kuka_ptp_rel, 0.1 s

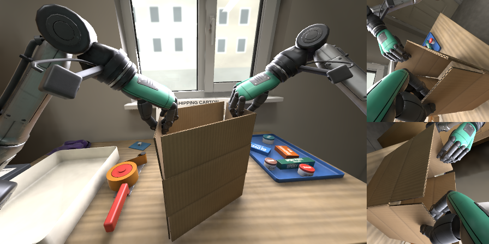R joints 107 28 -38 69 93 -100 -69, 640 -132 261, 41 9 -91, -23 97 -1, 0, tips 15 39 124, 20 51 126, 4 51 124, -12 50 122, -28 50 109. L joints 103 37 -38 109 83 -96 -19, 531 95 265, 41 10 -91, -25 97 -1, 0, tips 15 -38 124, 21 -50 125, 3 -51 124, -13 -51 122, -28 -50 109. Torso joints 97. Base. Head 6 -1. Camera 252 9 380, 94 10 -33, 10 -99 -3

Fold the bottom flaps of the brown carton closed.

R: PTP_REL {A1 -0.82, A2 1.10, A3 0.62, A4 2.20, A5 0.56, A6 -0.27, A7 1.01}
L: PTP_REL {A1 -0.08, A2 -0.07, A3 -0.09, A4 -1.71, A5 -0.29, A6 0.30, A7 -1.69}
L: GRIP(0.6)
L: SET_thumb({thumb_x -0.9, thumb_y -0.3, thumb_z 0.4})
L: SET_ring({ring_x 0.0, ring_y 1.2, ring_z -0.8})
